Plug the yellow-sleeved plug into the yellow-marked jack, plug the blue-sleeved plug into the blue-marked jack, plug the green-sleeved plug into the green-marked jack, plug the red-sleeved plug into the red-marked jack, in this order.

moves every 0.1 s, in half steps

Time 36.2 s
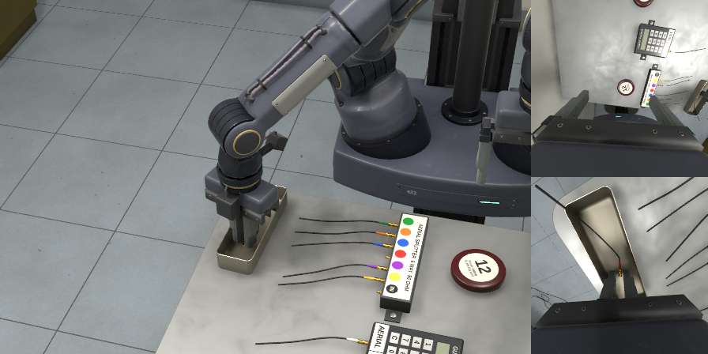C542 R483753505500600500580500440013e542651532 L579691464500600500402500522110e627641526

R519500528500508500500
R517500522
R511504514
R505508506
hold
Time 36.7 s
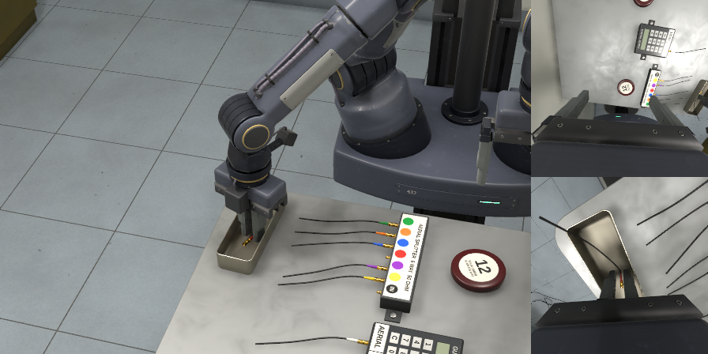C542 R486755509500600500578500438013e545650534 L579691464500600500402500522110e627641526

hold
hold
R500498500500500500487
hold
hold
hold
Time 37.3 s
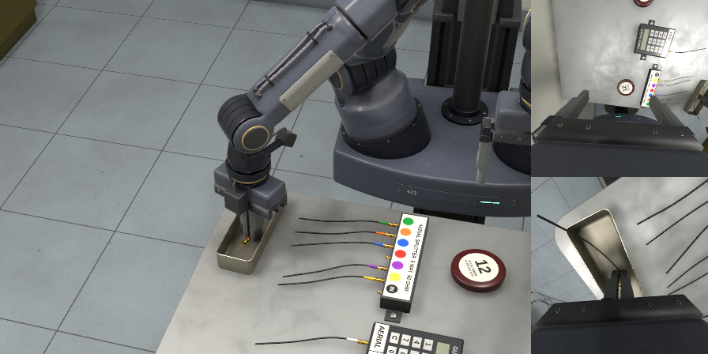C542 R486755509500600500578500438003e544650533 L579691464500600500402500522110e627641526

hold
hold
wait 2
R501476502
R501448502
R501422502
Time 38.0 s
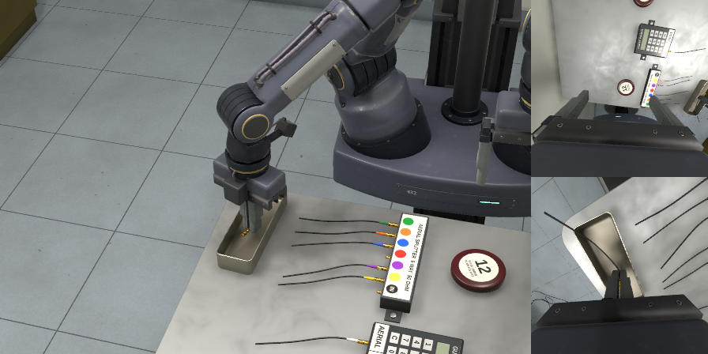C542 R486748509500600500578500438003e546648536 L579691464500600500402500522110e627641526

R507414500500492500500
R532430493500458500500
R558460484502424499500
R576486481502402499500
R579502478502396499500
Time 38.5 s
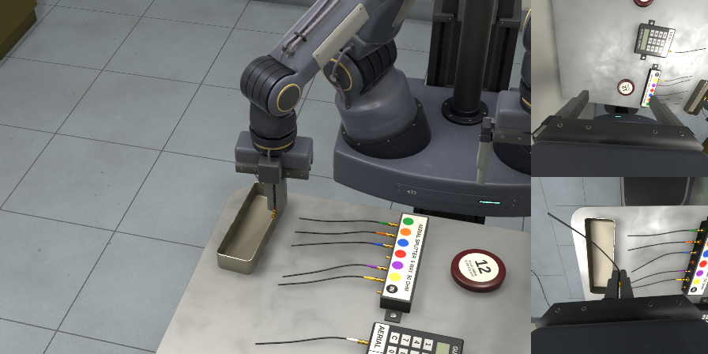C542 R498736505500600501599500489003e550642550 L579691464500600500402500522110e627641526

R582510479502392499500
R580510477503392500500
R580510477501392502500
R580510477500394500500
R582516479500394500500
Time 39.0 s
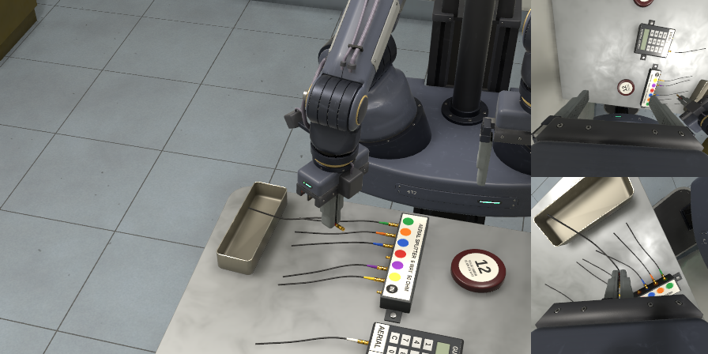C542 R519739499498600502565500576003e548638557 L579691464500600500402500522110e627641526

R574524479500406500500
R556544485500432500500
R531558491500466500500
R520558497500488500500
R516542498
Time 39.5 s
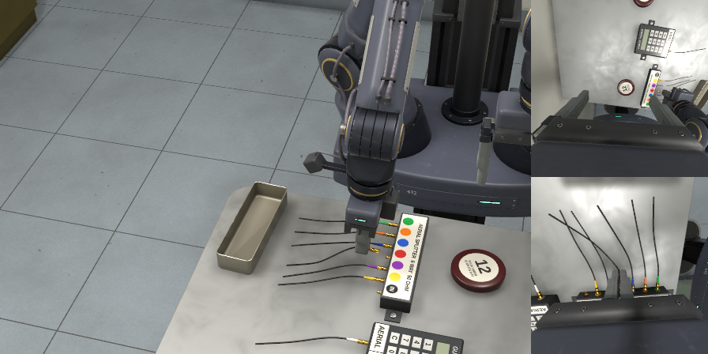C542 R530751495497600501528500596003e549640552 L579691464500600500402500522110e627641526

R512520499
hold
R501500502
hold
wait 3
R501498502
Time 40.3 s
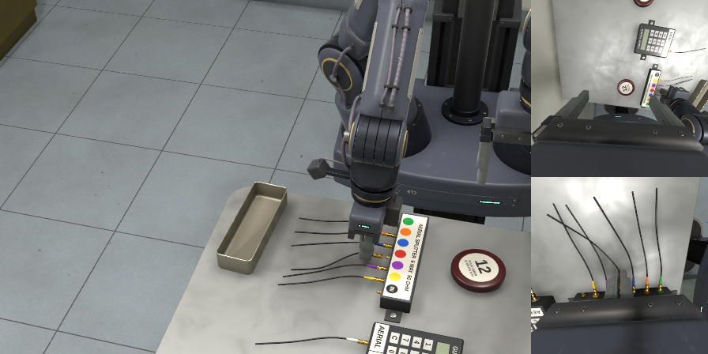C542 R531753495497600501528500596003e550641550 L579691464500600500402500522110e627641526

R503496500
R507496500
R509498498
R513500498
R516500498
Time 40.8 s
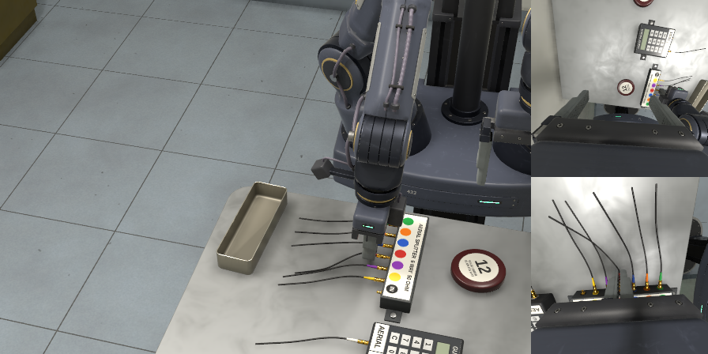C542 R533753495496600501528500596003e551642550 L579691464500600500402500522110e627641526

R519500496
R524498495
R522498496
hold
L501498502
hold
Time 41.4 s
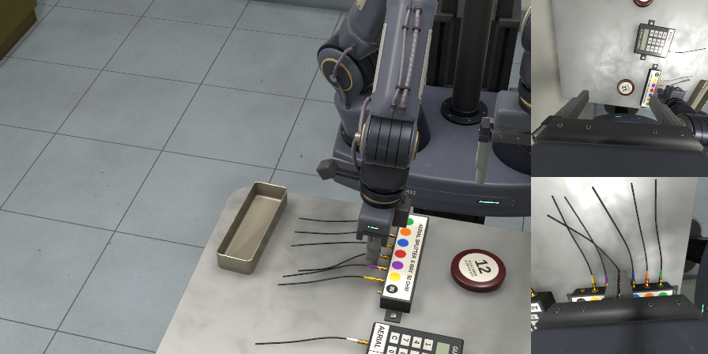C542 R534753494495600502528500596003e553642550 L578691464500600500402500522110e627641526

hold
R509498498 L504500502
R503498500
R500498503
R498498501
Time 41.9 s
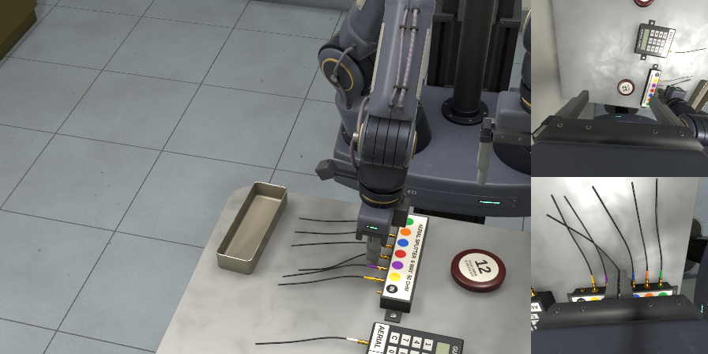C542 R534753494496600501528500596003e552642550 L579691464500600500402500522110e627641526

R498498501 L501498502
hold
hold
R498498501500500500510
hold
hold
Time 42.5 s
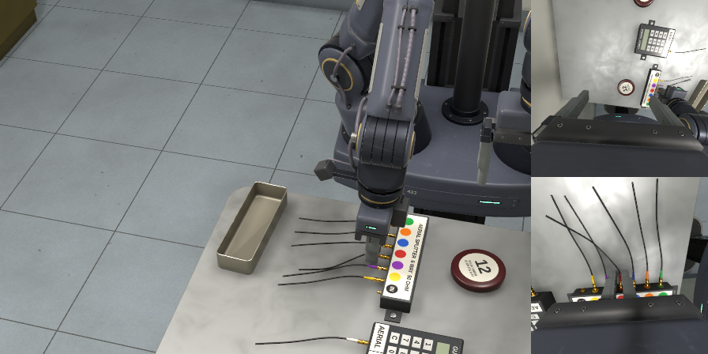C542 R534753494497600501528500596013e551642550 L579691464500600500402500522110e627641526

R500498503 L500498503
hold
R500498503
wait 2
L500500503
R501490502
R500474503
R497450502
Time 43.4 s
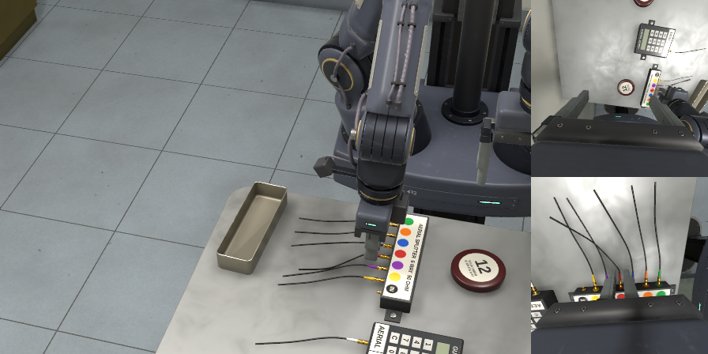C542 R533750494497600501528500596013e551641551 L579691464500600500402500522110e627641526

R491430504
R480422507
R466422511
R461434512
R468454511500500500500
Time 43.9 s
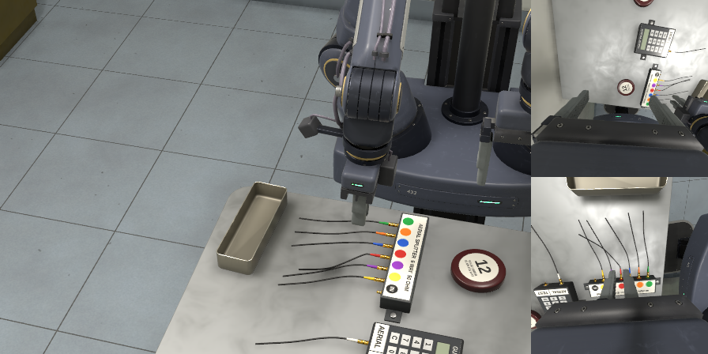C542 R527732496497600501528500596013e544636563 L579691464500600500402500522110e627641526

R483474508
R492488503
hold
hold
hold
R500500503500500500540
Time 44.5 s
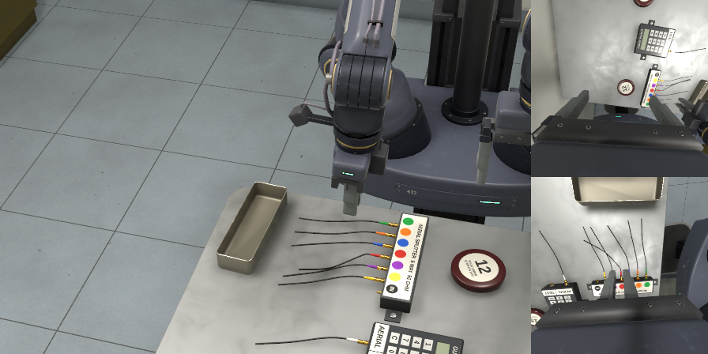C542 R525729497497600501528500596013e542635565 L579691464500600500402500522110e627641526

R500500503500500500540
R501498502500500500540
R501498502500500500540
R501498502500500500540
R500500503500500500540
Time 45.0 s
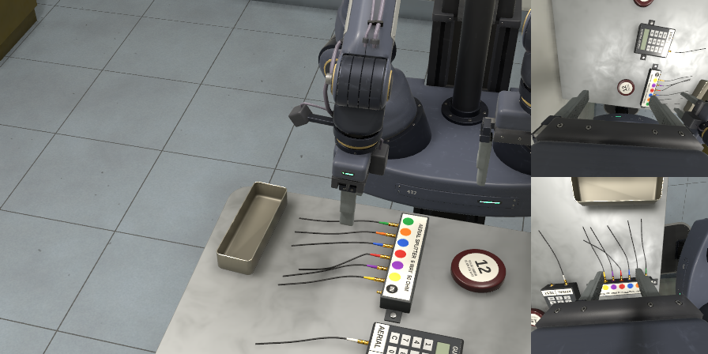C542 R525729497497600501528500596065e542635565 L579691464500600500402500522110e627641526

R500500503500500500540
R500498503500500500538
R501498502
hold
hold
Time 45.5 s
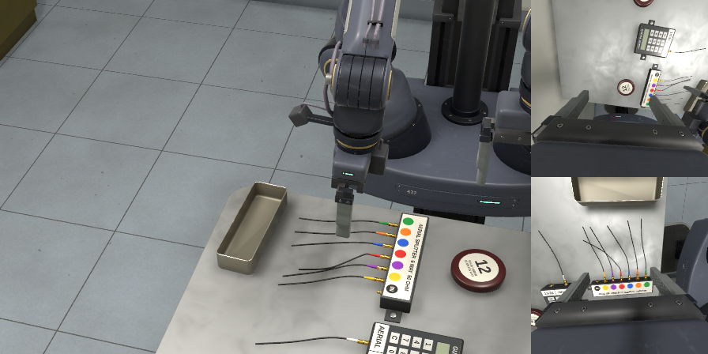C542 R525729497497600501528500596110e542635565 L579691464500600500402500522110e627641526

hold
hold
hold
hold
hold
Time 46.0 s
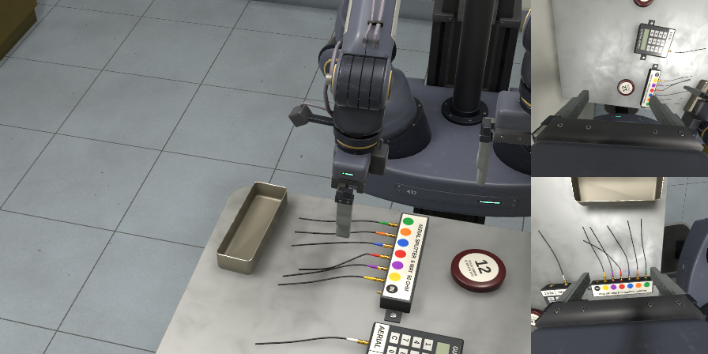C542 R525729497497600501528500596110e542635564 L579691464500600500402500522110e627641526

done
